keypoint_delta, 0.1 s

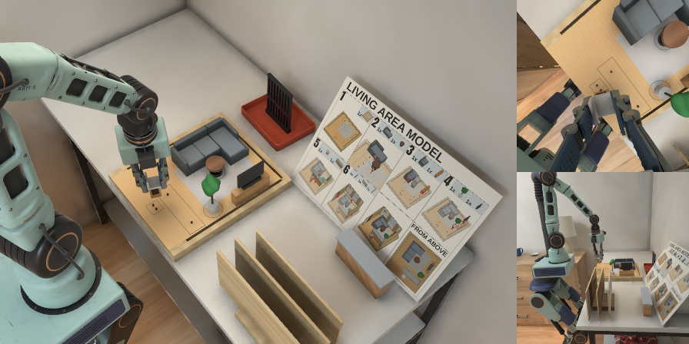R -219 1005 753, -2 99 10, 96 -1 27, 28. Base. Camera 1143, 1 79 61, 100 -1 0

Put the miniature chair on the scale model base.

R494529504524499501466500495 B500500500
